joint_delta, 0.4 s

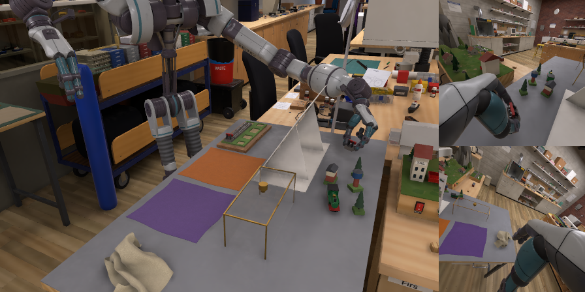R joints -3 143 -32 105 10 18 124, 545 -630 1254, 0 0 -100, 100 0 0, 119, tips 21 -14 152, 30 130 154, 6 130 155. L joints 56 31 -36 50 85 -53 -6, 880 291 914, -6 -57 -82, -99 11 -1, 19, tips 21 -31 153, 23 -84 155, 9 -56 78. Torso joints 568. Base. Camera 1547 -832 1506, -73 52 -44, 59 80 -3

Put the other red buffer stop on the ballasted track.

R502501499501500499500500 L439596519619514512574485t501492499i501508499m500500500 B500500500
